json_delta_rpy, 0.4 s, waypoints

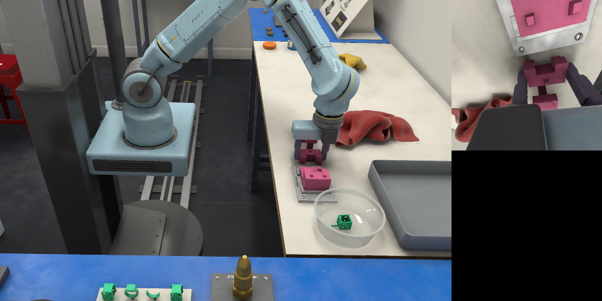R 528 -229 19, 0 -1 -100, -100 0 0, 54. Camera 297 -1022 583, 0 82 -58, 100 2 2

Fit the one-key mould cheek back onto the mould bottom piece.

{"arm": {"position": {"x": -3.1, "y": -27.8, "z": 31.1}, "grip": 0.68}}
